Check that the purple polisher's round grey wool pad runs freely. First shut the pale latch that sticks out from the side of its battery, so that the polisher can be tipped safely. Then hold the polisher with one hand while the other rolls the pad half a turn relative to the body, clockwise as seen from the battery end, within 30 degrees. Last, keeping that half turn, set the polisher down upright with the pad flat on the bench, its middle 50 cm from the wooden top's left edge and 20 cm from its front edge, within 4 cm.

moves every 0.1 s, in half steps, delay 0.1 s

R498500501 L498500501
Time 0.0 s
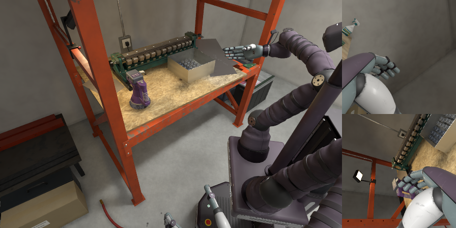C543 R585612487407489464463542583114t515476637i521609641m504609641r487610636l472611618e646602394 L513627297440492579579510561114t515524637i521391641m504391641r487390636l472389618e627596320

hold
R497500507
R497500517
R493500529
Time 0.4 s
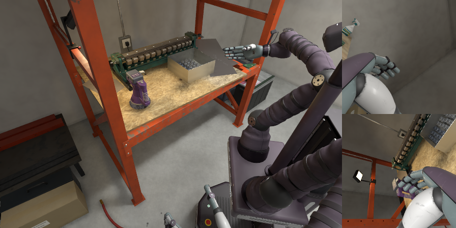C543 R585612487407489464463542583114t515476637i521609641m504609641r487610636l472611618e646602395 L513627297440492580579510561114t515524637i521391641m504391641r487390636l472389618e627596320

R491502543503500501500
R486504554503498501500e514488559
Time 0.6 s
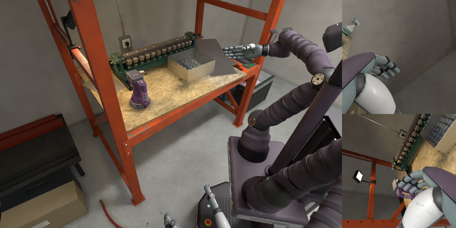C543 R585612490407489464463542583114t515476637i521609641m504609641r487610636l472611618e646601398 L513627297440492580579510561114t515524637i521391641m504391641r487390636l472389618e627596320

R479506565e516486572
R471510578502498499500e515486585
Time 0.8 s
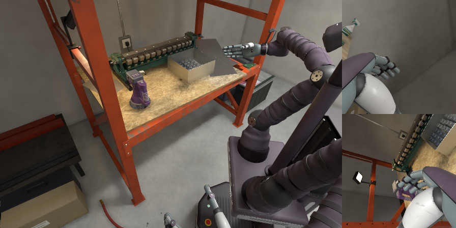C543 R584613494407489464463541583114t515476637i521609641m504609641r487610636l472611618e647600404 L513627297440492580579510561114t515524637i521391641m504391641r487390636l472389618e627596320

R464514588503498498500e506484596
R452520596505498497500e498486606
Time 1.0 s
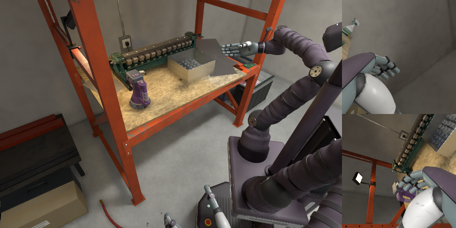C543 R581613500408490463462541583114t515476637i521609641m504609641r487610636l472611618e648598411 L513627297440492580579510561114t515524637i521391641m504391641r487390636l472389618e627596320

R439526601507498495500e488488613
R424534604507498493500e478490620
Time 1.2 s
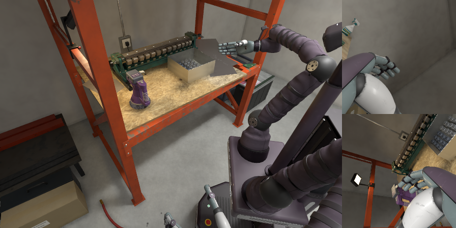C543 R578615508408491462462540583114t515476637i521609641m504609641r487610636l472611618e648597421 L513627297440492580579510561114t515524637i521391641m504391641r487390636l472389618e627596320

R409542604510496490500e466494623
R394548603512496489500e453498625
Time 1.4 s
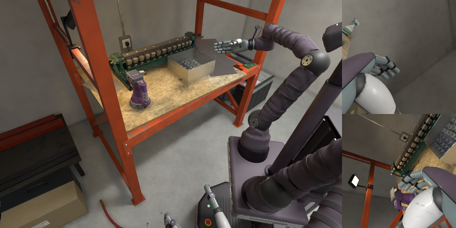C543 R572618517408494461462539584114t515476637i521609641m504609641r487610636l472611618e645597431 L513627297440492580579510561114t515524637i521391641m504391641r487390636l472389618e627596320

R379554596513496486500e439502623
R362558586516494484500e426506614
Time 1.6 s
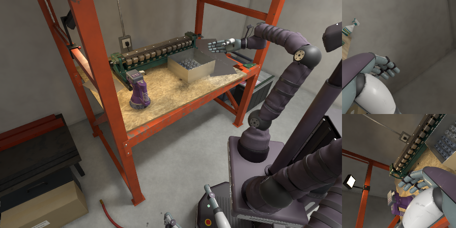C543 R563622525409498459461537584114t515476637i521609641m504609641r487610636l472611618e641597441 L513627297440492580579510561114t515524637i521391641m504391641r487390636l472389618e627596320

R349562573519492482500e413512606
R337564559522492482500e402516597
